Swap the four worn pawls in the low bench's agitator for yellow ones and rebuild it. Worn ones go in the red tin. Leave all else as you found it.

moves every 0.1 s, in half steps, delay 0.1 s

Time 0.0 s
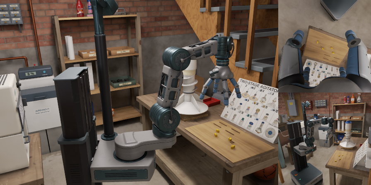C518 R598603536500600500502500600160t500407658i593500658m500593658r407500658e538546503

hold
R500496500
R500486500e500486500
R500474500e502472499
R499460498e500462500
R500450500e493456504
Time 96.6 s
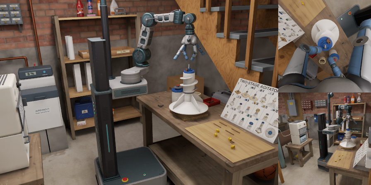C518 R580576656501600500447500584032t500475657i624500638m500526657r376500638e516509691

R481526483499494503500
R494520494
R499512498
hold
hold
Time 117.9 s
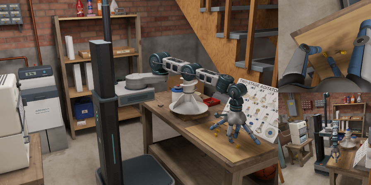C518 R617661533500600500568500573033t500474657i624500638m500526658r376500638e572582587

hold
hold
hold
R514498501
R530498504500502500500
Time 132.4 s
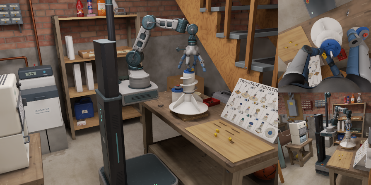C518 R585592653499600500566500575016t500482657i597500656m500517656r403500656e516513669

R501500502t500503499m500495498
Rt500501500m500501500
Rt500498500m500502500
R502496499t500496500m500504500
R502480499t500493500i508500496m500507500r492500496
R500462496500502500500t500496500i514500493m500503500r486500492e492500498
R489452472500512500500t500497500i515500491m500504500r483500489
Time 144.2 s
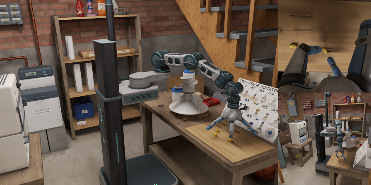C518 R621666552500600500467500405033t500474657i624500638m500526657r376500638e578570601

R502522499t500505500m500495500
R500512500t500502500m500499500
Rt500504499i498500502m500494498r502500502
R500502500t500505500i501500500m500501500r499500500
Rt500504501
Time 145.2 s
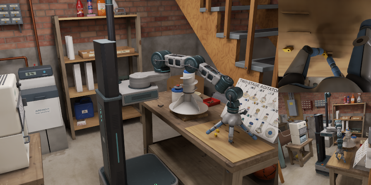C518 R622670552500600500466500406018t500484657i624500639m500521656r376500639e578572600

R500468500t500504498i493500506m500492497r507500506
R500478500t500497503i504500497m500503504r496500497
R498488501m500503504
R500494500m500502504
Rt500501499i502500498m500499499r498500498
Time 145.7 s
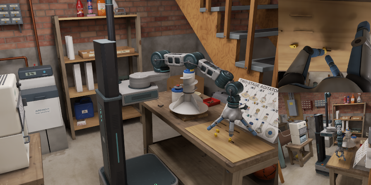C518 R621664552500600500467500406013t500485657i622500640m500516657r378500640e578568601

Rt500499500i501500499m500501500r499500499
Rt500500501m500500501
R500498500t500492501m500507501
R499492498500504500500t500490500m500510500
R499484498500508500500t500491500
R499484498m500505500
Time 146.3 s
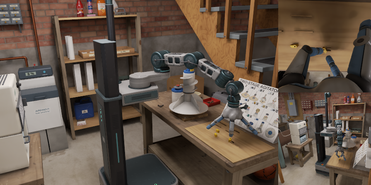C518 R621662552500600500465500406027t500477657i624500638m500523657r376500638e578567601

R499490498500504500500
hold
hold
hold
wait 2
R498514501
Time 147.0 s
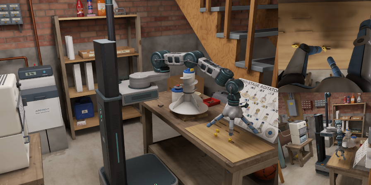C518 R621661551500600500462500407033t500474658i624500638m500526657r376500638e578567601

R498530501
R500544500
R500546500
R500536500e502526499
R500524500499502498500t500506500m500494500
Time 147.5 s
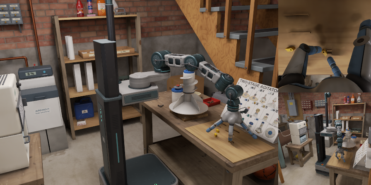C518 R621671551500600500462500407033t500474658i624500638m500526657r376500638e579573599

R500512500t500502499m500498499
R500504500t500505498i497500502m500493497r503500502
Rt500505500i500500499m500495500r500500499
Rt500503501i501500499m500497501r499500499
Rt500503501
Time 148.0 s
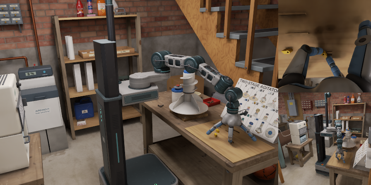C518 R621672551500600500461500408020t500481657i623500638m500520657r377500638e578574599

R500500500t500501499m500499499
R500488500t500504498i497500503m500494497r503500503
R500472500t500506496i493500506m500490494r507500506
R500464500t500506497m500489495
R501466502t500504498i493500505m500494497r507500505
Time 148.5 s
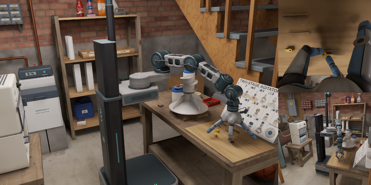C518 R621667551501600500461500408017t500482656i619500642m500518656r381500642e578570600

R501478502t500502499i493500505m500497499r507500505
R500486500i493500505r507500505
Rt500502500
Ri495500503r505500503
hold
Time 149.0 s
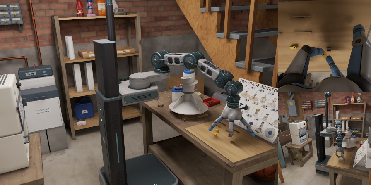C518 R621664552500600500461500408018t500482657i610500648m500519656r390500648e578568601

hold
R492484511500494500500
R485468526500490500500
R477446545500484500500
R470434557501480502500e468446558
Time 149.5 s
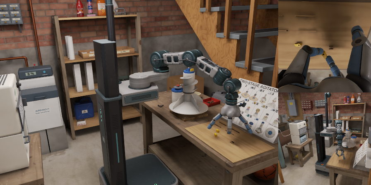C518 R618658557501600500468500405018t500482657i608500650m500519656r392500650e575562606

R466426564501476502500t500503498m500495498
R464424568501476502500t500504498i499500501m500494498r501500501
R464422568501476502500t500505498i497500502m500493497r503500502
R465422569501476502500t500505498i496500503m500492497r504500503
R465422569501476502500i494500503m500490496r506500503
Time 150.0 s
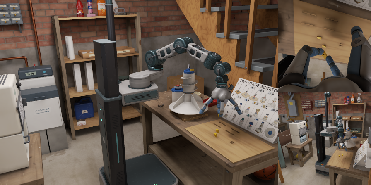C518 R610639572501600500487500401017t500482657i606500651m500518656r394500651e565548620

R465424569501474502500t500506497i493500504m500489495r507500504
R465424569501474502500i494500503r506500503
R464424572501476502500t500507497
R465424574502476504500e447454561
R465426574502474504500
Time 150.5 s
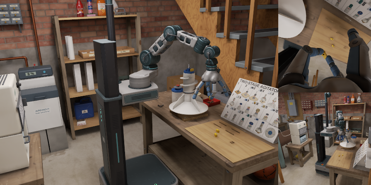C518 R599617593501600500513499401016t500483657i599500655m500518657r401500655e548528640

R465428574501474502500
R467428573501474502500
R466428575501474502500
R467430577501474502500
R466430580501474502500
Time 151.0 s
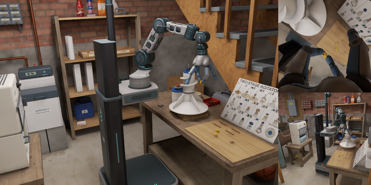C518 R590598613501600499536499407016t500483657i599500655m500518657r401500655e533517655

R466432580501474502500
R467436582501474502500
R469440585502474504500
R472444591502474504500
R473452592501474502500
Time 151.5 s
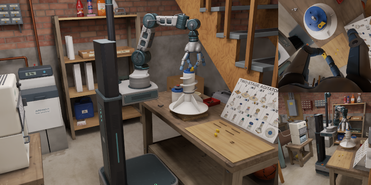C518 R581581635500600500558499418016t500483657i599500655m500518657r401500655e517510668

R477466592501474502500
R481482586501476502500
R491504562501484502500
R496520534501492502500t500505498i499500501m500491496r501500501
R500522513t500503499i500500501m500494498r500500501e495506496
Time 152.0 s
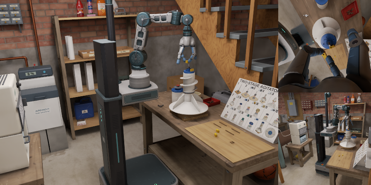C518 R577578654500600499571500429016t500483657i598500655m500518657r402500655e508508673

R500514504t500502499i504500498m500496498r496500498
R497506499502500499500i507500496r493500496
Ri507500496r493500496
Ri506500497r494500497
hold
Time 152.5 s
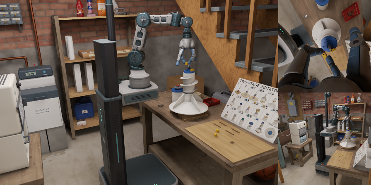C518 R577580654500600500571500429017t500482657i605500652m500518657r395500652e507509672

hold
R502512499500494500500i502500498r498500498
R500526500500490500500
R501536502500490500500
R501538502
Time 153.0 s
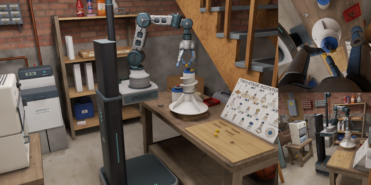C518 R577585654500600500575500433017t500482657i609500650m500518657r391500650e508509672

R500532500500496500500
R498524501
R500518500
R500514500
R500508500
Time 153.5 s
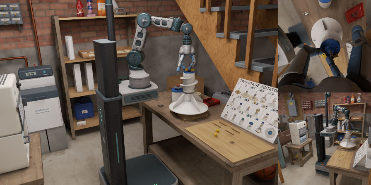C518 R577592654500600500576500435017t500482657i609500649m500518657r391500649e509510671

hold
hold
hold
R502500499t500501499m500498499
Rt500501500m500501500
R501500497t500498500m500502500
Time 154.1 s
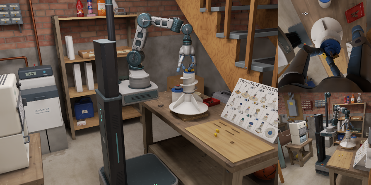C518 R577592654500600500576500435018t500481657i609500649m500519656r391500649e509510671

R501496497t500496500m500504500
R502480499t500492500i504500497m500507500r496500497
R505462497500498500500t500497500i507500495m500504500r493500495
R520448478500486500500t500497500i509500494m500504501r491500494
R536446453500470500500i509500493r491500493
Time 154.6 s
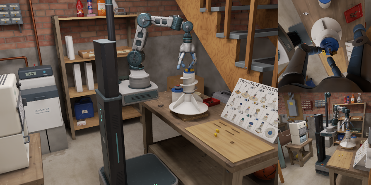C518 R579584652500600500578500438030t500476657i615500645m500524657r385500645e510510671

R555468429500456500500i507500495r493500495
R563494415500444500500i505500496r495500496
R564514408500436500500i503500497r497500497
R560526406500434500500i502500498r498500498e578534451
R551538406499432498500
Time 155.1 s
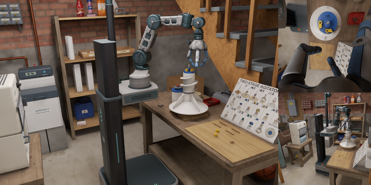C518 R595583630500600501599501485032t500474657i623500639m500526657r377500639e530515662

R543550408499430498500
R538560411499430498500
R534566413499430498500
R526572418499432498500
R520580421499432498500
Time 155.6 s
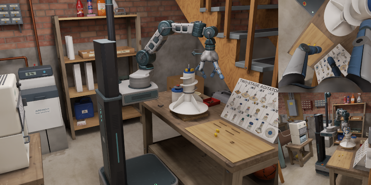C518 R604597609500600501590500543032t500474657i624500638m500526657r376500638e544523650

R515584423497434499500
R512586425497436499500e532552455
R507590430499436498500e527554453
R504592432499436498500e528556451
R501594436499438498500
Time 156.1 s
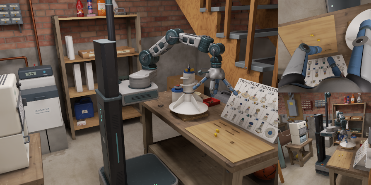C518 R607622587499600501543499590032t500474657i624500638m500526657r376500638e556539634

R499596439499440498500
R495598441498442496500
R495598441496442497500
R494594447497446499500
R493588454497452499500e514560463
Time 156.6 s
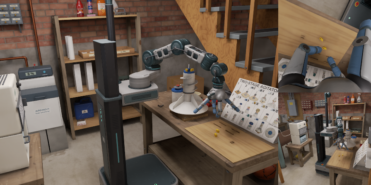C518 R606648571499600501490499599032t500474657i624500638m500526657r376500638e563554620

R494572469499468498500
R497554486499484498500
R500534496
R500518500
R498506501
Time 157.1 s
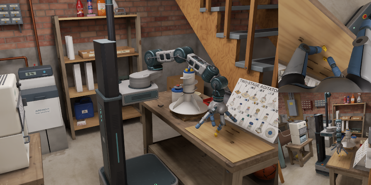C518 R606661567500600501474499597032t500474657i624500638m500526657r376500638e565562616

hold
hold
R500500500
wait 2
R500516500500502500500
R501532502500504500500
